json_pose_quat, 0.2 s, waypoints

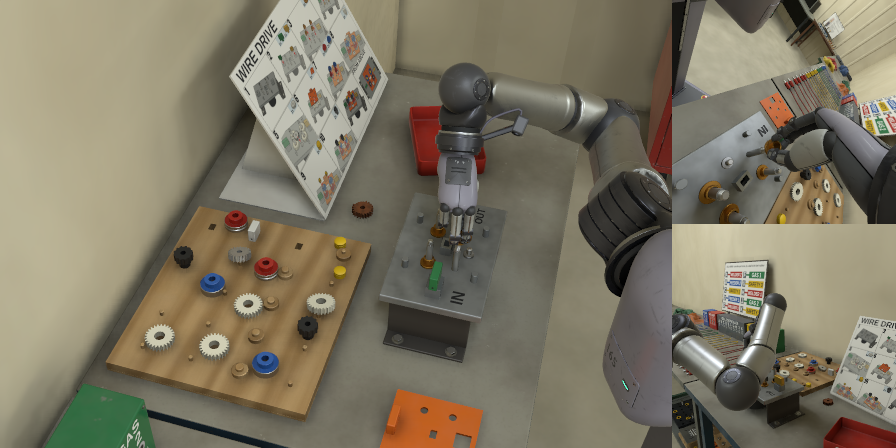R 251 -274 163, 0 0 -100, 27 96 0, 7, tips 12 29 104, 20 49 106, 5 49 104, -8 36 47. Base. Camera 575 604 1075, -12 -71 -70, -99 16 1
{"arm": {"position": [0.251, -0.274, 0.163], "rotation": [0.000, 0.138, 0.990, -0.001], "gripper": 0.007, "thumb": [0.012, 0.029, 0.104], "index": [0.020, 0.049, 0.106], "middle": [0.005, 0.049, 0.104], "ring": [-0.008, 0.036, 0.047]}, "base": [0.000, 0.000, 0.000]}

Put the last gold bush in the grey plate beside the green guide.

{"arm": {"position": [0.251, -0.274, 0.161], "rotation": [-0.014, 0.138, 0.990, 0.008], "gripper": 0.000, "thumb": [0.014, 0.038, 0.101], "index": [0.019, 0.043, 0.103], "middle": [0.005, 0.046, 0.103], "ring": [-0.008, 0.035, 0.047]}}
